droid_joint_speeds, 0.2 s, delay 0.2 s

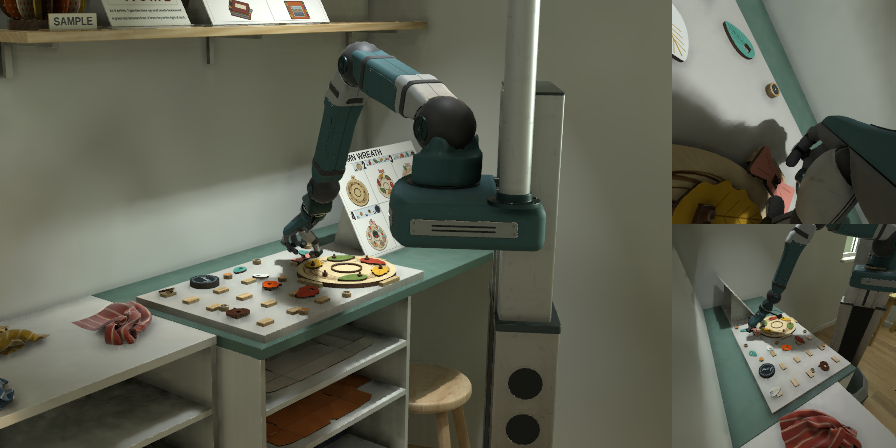R joints 56 67 87 -14 -34, 407 -532 38, -21 -29 -93, 87 -49 -4, 24, tips 16 20 107, 16 74 108, 6 43 74. Torso joints 767. Base. Camera 65 1711 676, 11 -96 -24, -99 -12 0

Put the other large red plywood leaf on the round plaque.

[-0.14, -0.29, 0.93, -0.85, 0.17, 0.71, 0.000, 0.000, 0.000, 0.000, 0.000, 0.000, 0.000, 0.000, 0.000, 0.000, 0.000, 0.000, 0.00]
